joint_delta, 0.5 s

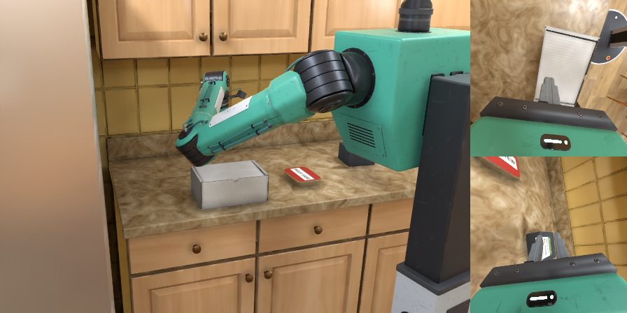R joints 67 84 -116 118 -57 -33 53, 518 -414 159, 90 23 -36, 39 -9 92, 24. L joints 54 25 -46 83 60 -104 -62, 662 162 200, -2 -14 -99, -98 22 -1, 0. Torso joints 862. Base. Camera -718 947 710, 81 -48 -34, -51 -86 1

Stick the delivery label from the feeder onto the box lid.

R477512496415276454699500 L500501500500500500500500 B500500500
